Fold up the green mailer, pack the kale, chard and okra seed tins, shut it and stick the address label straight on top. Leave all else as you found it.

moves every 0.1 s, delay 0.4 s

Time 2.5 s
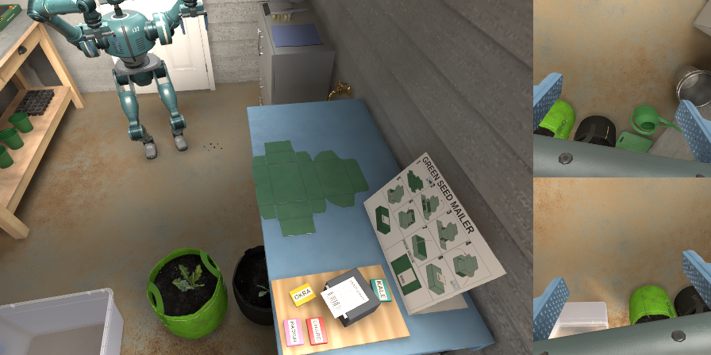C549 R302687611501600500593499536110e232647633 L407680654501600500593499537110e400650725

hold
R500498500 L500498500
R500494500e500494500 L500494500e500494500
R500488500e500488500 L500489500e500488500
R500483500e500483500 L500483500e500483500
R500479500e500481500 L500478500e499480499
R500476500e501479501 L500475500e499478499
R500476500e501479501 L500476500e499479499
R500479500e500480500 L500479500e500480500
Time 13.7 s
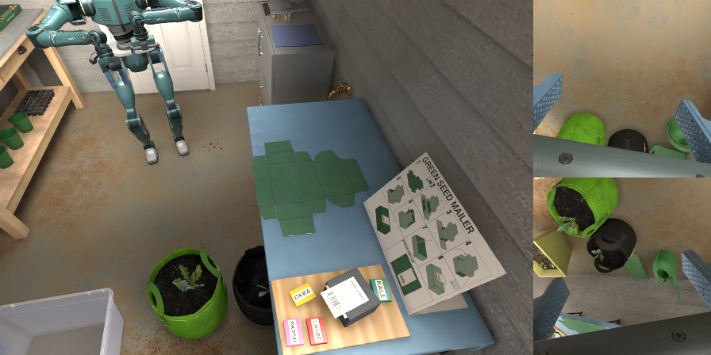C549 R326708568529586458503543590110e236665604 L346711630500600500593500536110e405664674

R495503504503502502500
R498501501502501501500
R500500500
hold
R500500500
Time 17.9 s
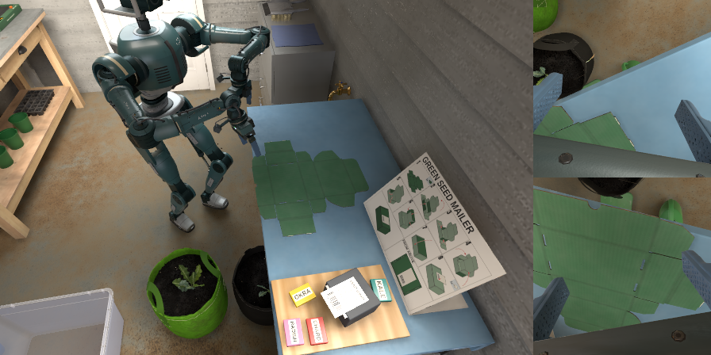C549 R489712463530595489452526584110e402668439 L476711526500600500550500586110e493663598

B538493520
B533494518
B528495515
B523496512
B518496509
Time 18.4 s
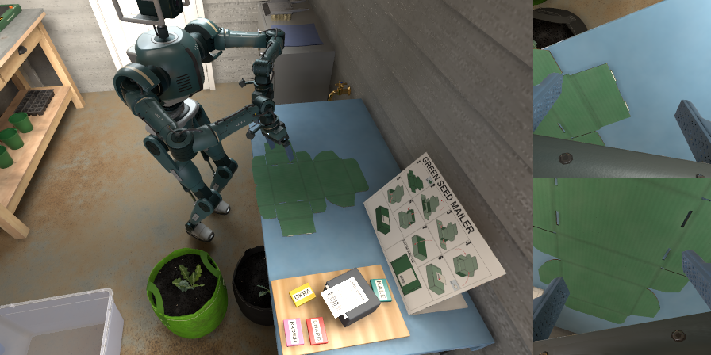C549 R516712458531595491445526579110e434668426 L497711519500600500543500590110e510663593

B513497507
B508498505
hold
hold
hold
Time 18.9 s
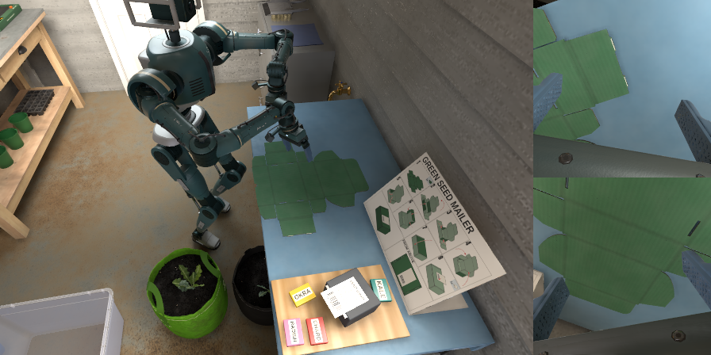C549 R533712456532595493440526576110e453668419 L511711516500600500538500593110e519663590

R500508499500500500460 L500500500500500500460
R500517499500500500460 L500500500500500500460
R500520498500500500460 L500500500500500500460
R500519499500500500460 L500500500500500500460
R500519499500500500460 L500500500500500500461
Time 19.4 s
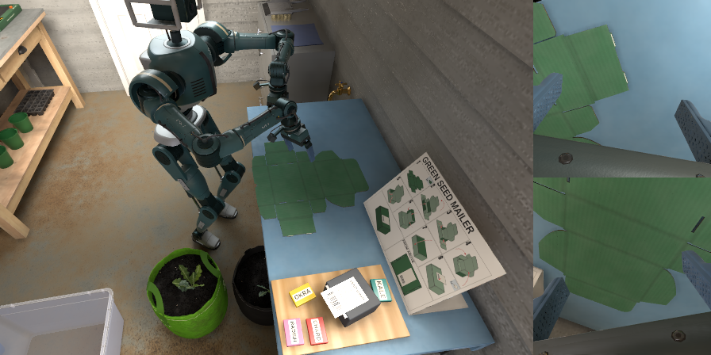C549 R534712456532595493440526575110e455668418 L512711516500600500537500593110e520663590

R500520499500500500460
R500519498500500500460
R499519498500500500460
R500519499500500499460
R500519499500500499460
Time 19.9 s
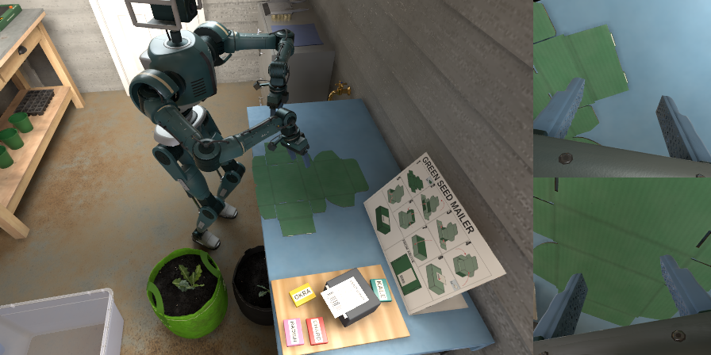C549 R534722456532595493440526575072e454673418 L512711516500600500537500593071e520663590

R500519499500500500464
R500519498
R500519499
R500519499
R500519500e500505502
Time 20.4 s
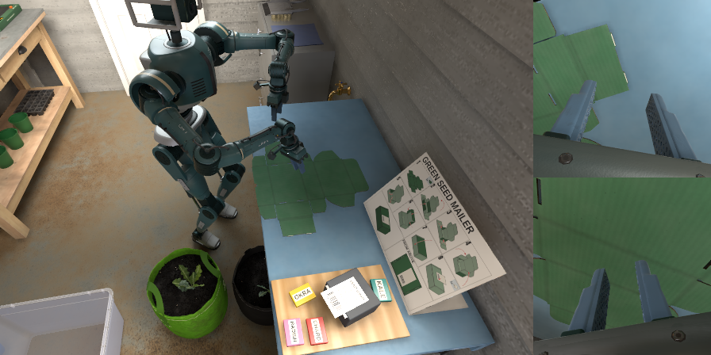C549 R534733455532594493440526575027e453678419 L512711516500600500537500593050e520663590

R498518501
R491510504
R482505507
R477505509
R477502509
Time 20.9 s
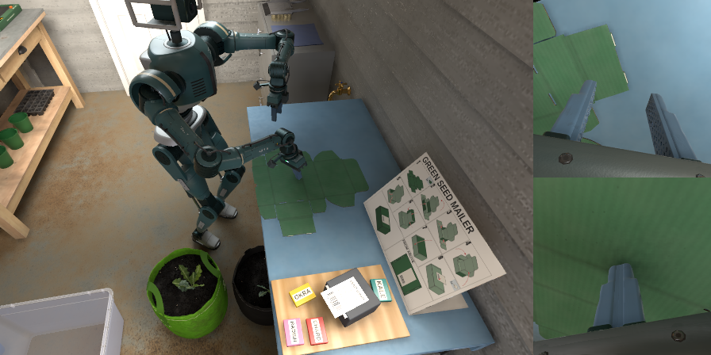C549 R534744454532594493440526575000e453683420 L512711516500600500537500593050e520663590

R484490506
R490478501502501501500
R480478491505506498500
R462489483508512497500 L501501496
R452497478511515496500 L504509476
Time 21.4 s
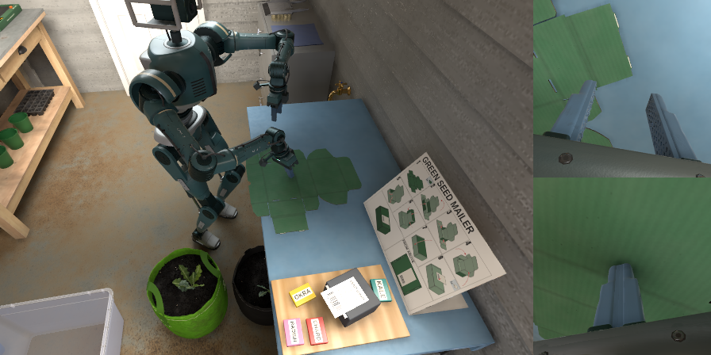C549 R527745457533594492440527575000e449684417 L512711516500600500537500593050e520663590

R449499476512516495500e438494472 L507518456
R448501476512516495500 L508521447
R447501476512516496500 L509521446
R446500476513516496500 L509522445
R451499478512515495500 L508520450
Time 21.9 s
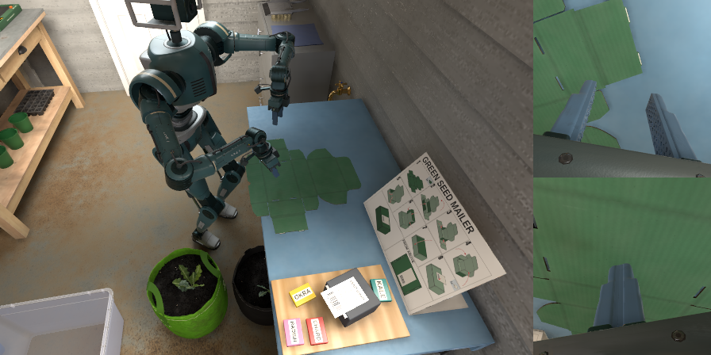C549 R511737452536593498453520586000e432682406 L513712512500600500537500593050e521664586

R470499487507509497500 L505513469
R491500496
hold
hold
hold
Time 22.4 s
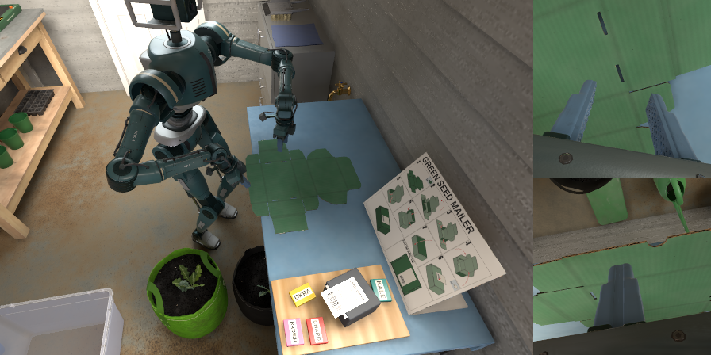C549 R481737437547588507485501599000e394673398 L519725482500600501537499593050e517670557

hold
L500500499
hold
R500500499
hold
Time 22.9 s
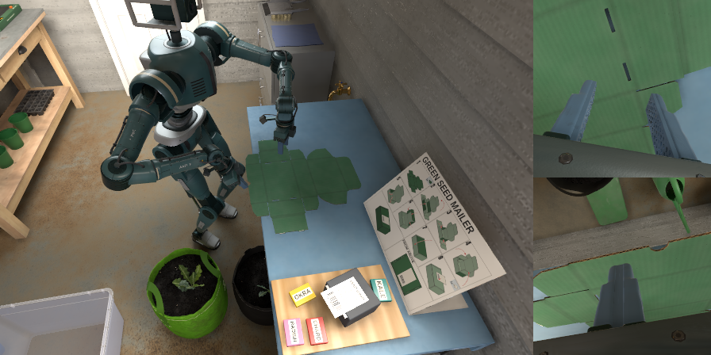C549 R480737437547588507485500599000e391671398 L519725481500600500537500593050e516670555

hold
hold
R495514503 L502515495
R491527506 L504531490
R495529505 L505537488e492514487
R503523503 L505534488500499500500
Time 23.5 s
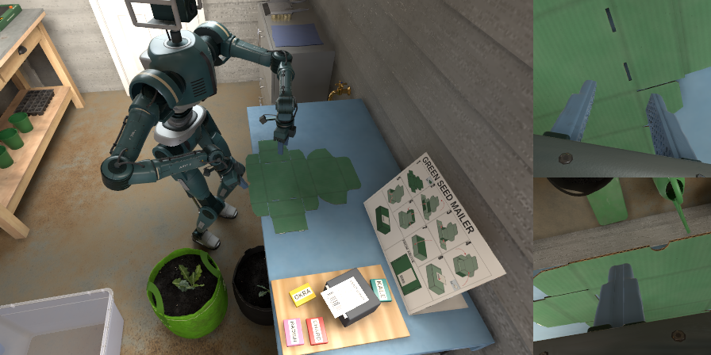C549 R480737437547588507485500599000e391671398 L519725481500600500537500593050e516670555

R507519502 L503527493
R508516502 L501520497499500500500
R505509501 L500516499
L500514500
L500511501
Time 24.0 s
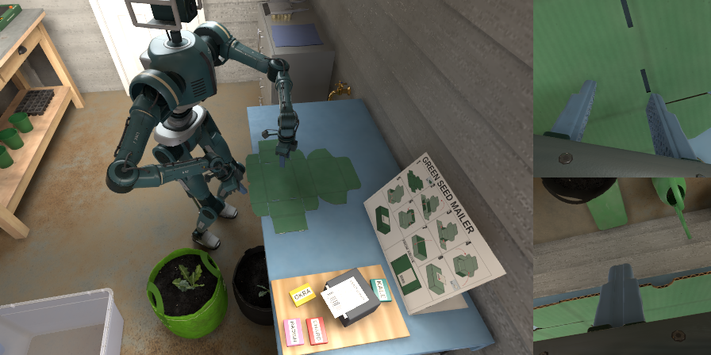C549 R479748439546588507485500599000e393675398 L521739476500600501537499593050e512676549

hold
hold
hold
R501501499
R502501499
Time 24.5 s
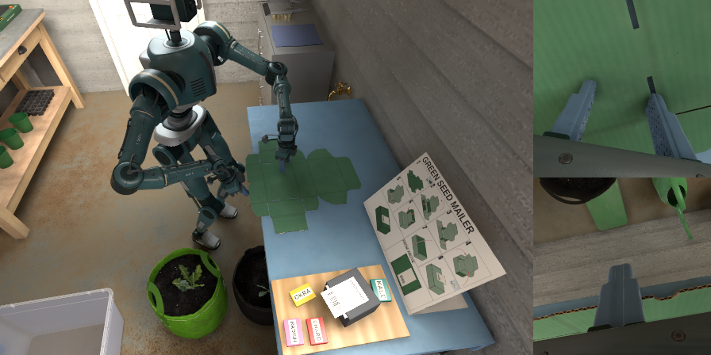C549 R481753440547588507485500599000e395678399 L522745475501600500537499593050e511679548

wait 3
R504488500
R507475500 L500511500
R510472501
R514472502
R519473503501499498500e511493498
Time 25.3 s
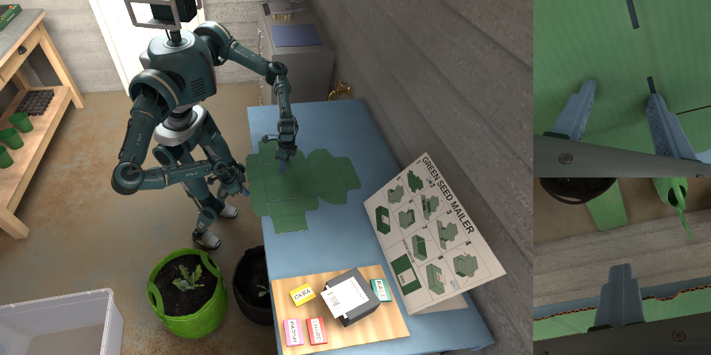C549 R481753439547588507485500599000e396679399 L522745475501600500537499593050e511680548

R524476504 L499512501
R527480504501500497500
R530483505501500495500
R532489505500500495500
R533496504500500495500
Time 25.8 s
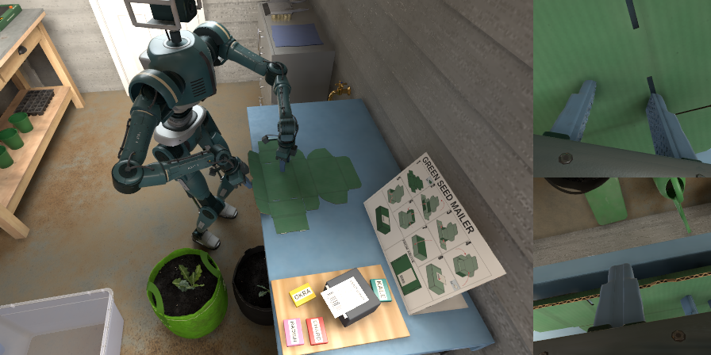C549 R486739440547588507485500599000e398675398 L522745475501600500536499593050e511680548

R528502503501499495500
R522506503501500496500
R517508502501500496500
R516509502501500496500
R514510501
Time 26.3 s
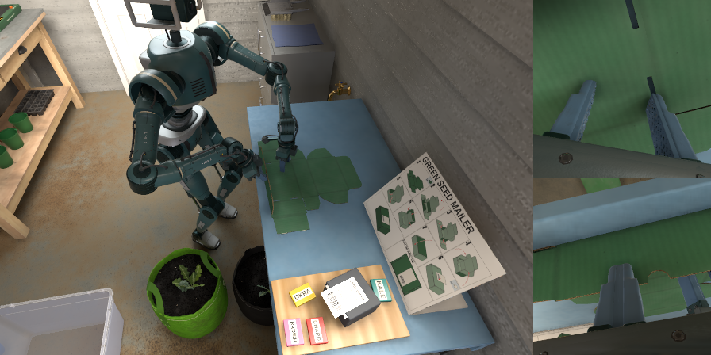C549 R501732442552585507485501599000e409678399 L522745475501600500536499593050e511680548

R513512501500500499500
R511513501
R510516501
R509521501
R509524501
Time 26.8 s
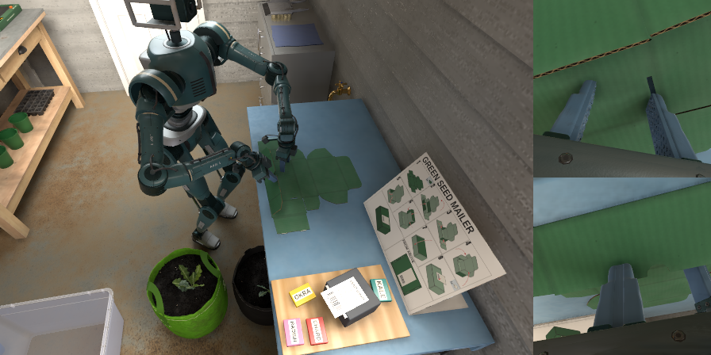C549 R510735444558581509485500599000e415682400 L522745475501600500536499593050e511680548

R507523501
hold
hold
R505520501501500502500
hold
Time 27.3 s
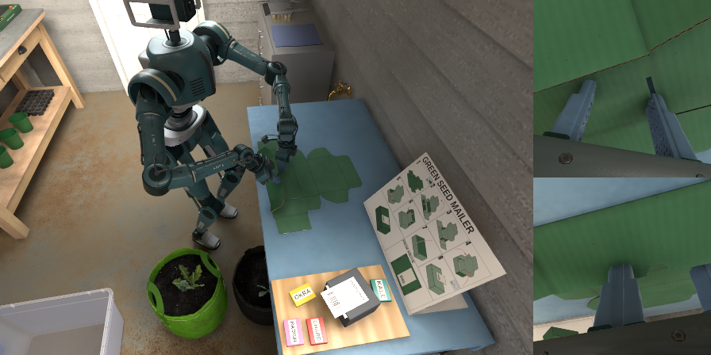C549 R513738444560580508485501599000e417684402 L522745475502600500536499593050e511680548

hold
R491501499500500505500
R477485496499500509500
R466482494498500512500
R460486491498499514510
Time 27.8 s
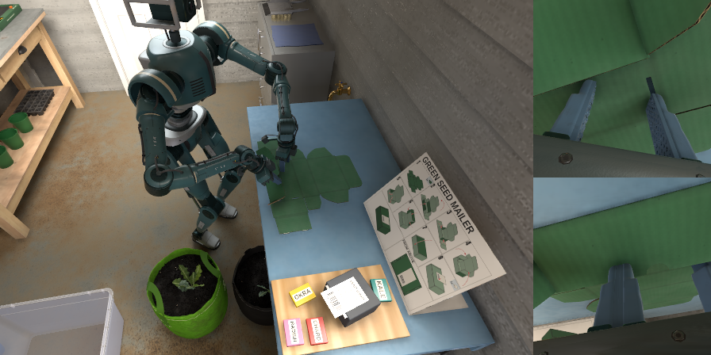C549 R514740444560580508485501599000e418685402 L522745475502600500536499593050e511680548

R459497488498495514507
R463505485499490512516
R475507482501479506500
R486507479503469500500
R491506479504465496513
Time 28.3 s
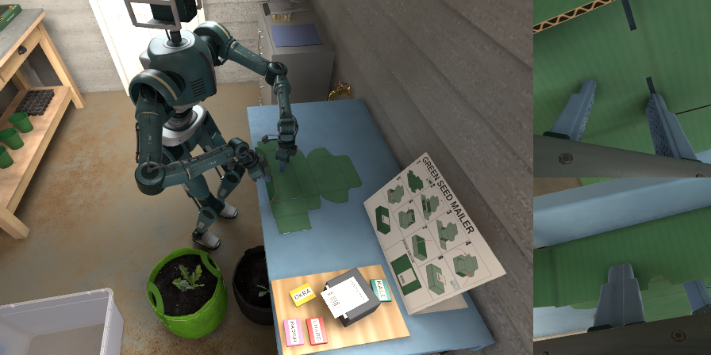C549 R501733442546588507484501599000e412678399 L522745475501600500536499593050e511680548

R492506479504464494500
R492507479505464494514
R492509480507463495500
R491509483509462495500e513508501
R490511485512460495508e524511502
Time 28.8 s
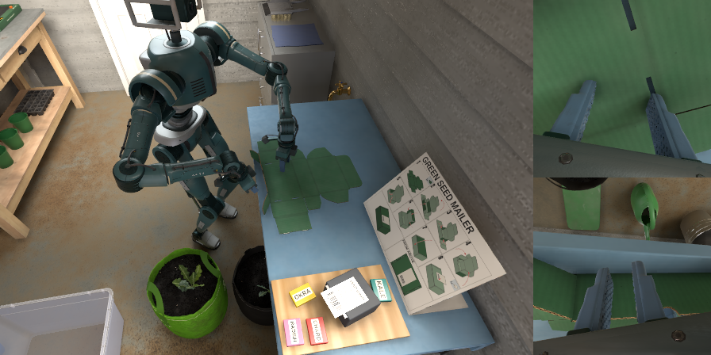C549 R488735433534591522450498587020e399673397 L522745475501600500536499593050e511679548

R489513485515458495500
R493512485514464496504
R501509484510475498500
R510505484506485499500
R517503484
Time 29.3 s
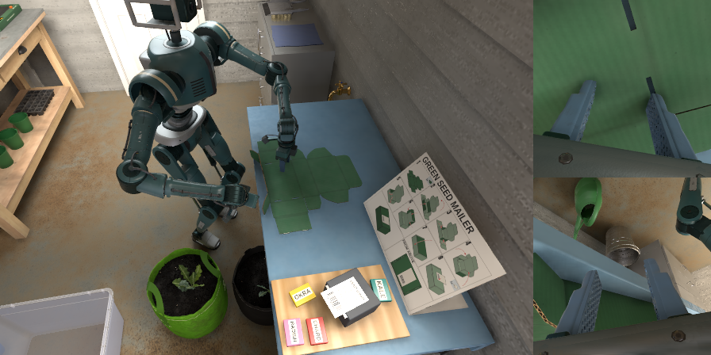C549 R482740422513582556404497527046e403676398 L522745475501600500536499593050e511680548

R522501485
R524499488
R525498493
R525498497498500500500
R524497502495500500500
